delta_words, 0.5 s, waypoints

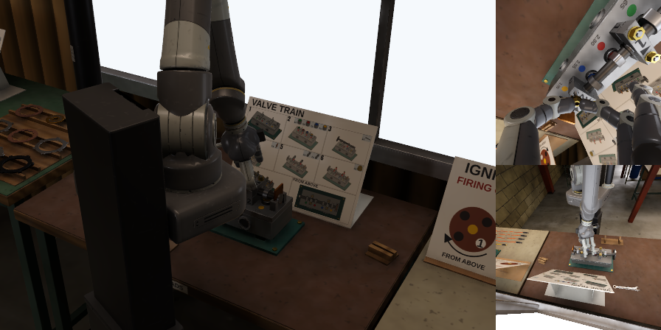R 10 905 1460, 22 97 11, -7 -10 99, 6, tips 0 -17 158, 30 98 176, 0 11 160, -30 99 175. Base. Camera 1078, 0 51 86, 100 0 0

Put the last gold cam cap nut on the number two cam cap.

R down 12 near 1 tipaway 0 close 6t500503498i500500500m500495497r500500500 B500500500
